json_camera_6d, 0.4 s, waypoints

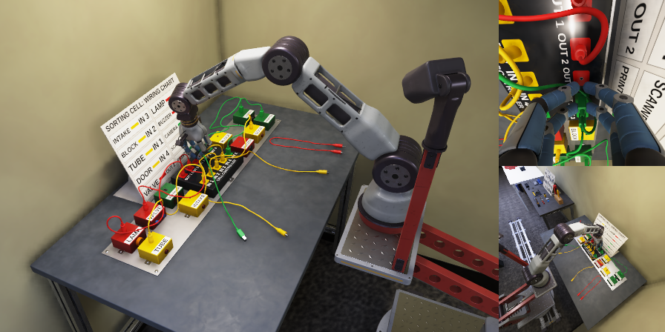R -183 -49 1513, 12 66 74, -90 -24 35, 4, tips 19 -10 147, 18 10 147, -18 12 147, -18 -12 147. Base. Camera 930, -2 -80 -60
{"arm": {"position": [-0.183, -0.049, 1.513], "rotation": [-0.412, 0.710, -0.571, -0.904, -0.239, 0.354], "gripper": 0.004, "thumb": [0.019, -0.010, 0.147], "index": [0.018, 0.010, 0.147], "middle": [-0.018, 0.012, 0.147], "ring": [-0.018, -0.012, 0.147]}, "base": [0.000, 0.000, 0.000]}

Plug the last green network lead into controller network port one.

{"arm": {"position": [-0.182, -0.048, 1.514], "rotation": [-0.410, 0.707, -0.576, -0.905, -0.235, 0.356], "gripper": 0.000, "thumb": [0.018, -0.002, 0.147], "index": [0.018, 0.001, 0.147], "middle": [-0.018, 0.011, 0.146], "ring": [-0.018, -0.011, 0.146]}, "base": [0.000, 0.000, 0.000]}
